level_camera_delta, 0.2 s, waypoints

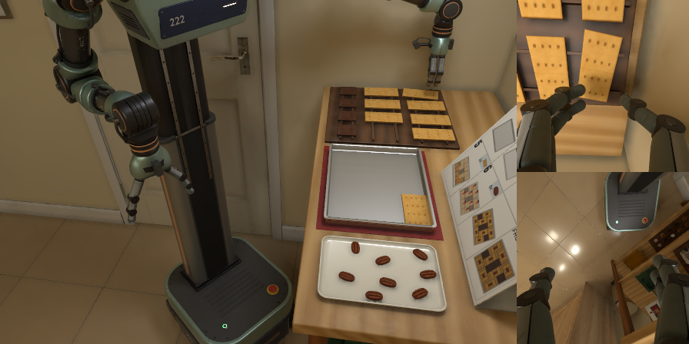R -267 630 701, 0 100 0, 77 0 64, 126, tips 0 -75 146, 12 74 147, -12 74 147. L 552 651 1287, 0 100 0, 20 0 98, 46, tips 0 32 146, 12 -31 147, -12 -31 147. Base. Camera 728, -4 62 78, 100 6 0

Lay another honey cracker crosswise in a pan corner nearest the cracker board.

R500500500500500500500t500500500i500500500m500500500 L500499499500500500501i500500500m500500500 B500500500
